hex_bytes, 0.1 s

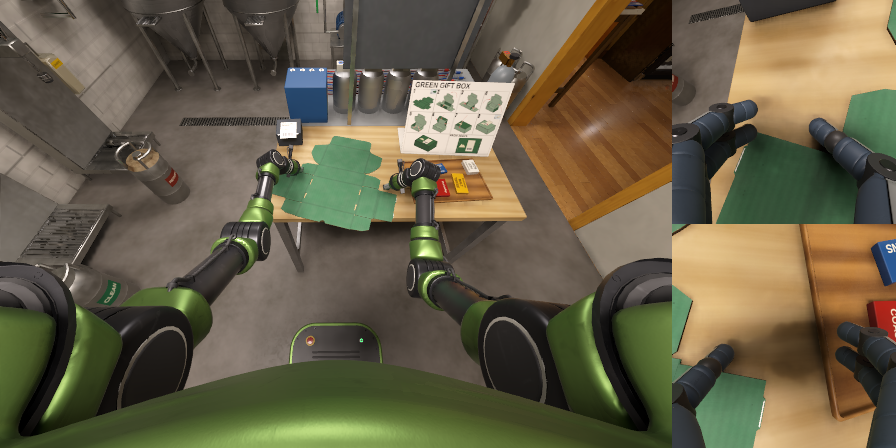R 276 750 618, 26 82 51, 95 -30 0, 88, tips 0 -53 145, 12 53 146, -12 53 146. L -216 758 737, -23 69 69, 95 31 1, 44, tips 0 30 145, 12 -31 147, -12 -31 147. Base. Camera 783, 0 87 50, 100 0 0

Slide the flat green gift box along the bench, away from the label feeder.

8027FF805800800800472800800800800800800800800800800800800800800800A35800800800800800800800800800800800800
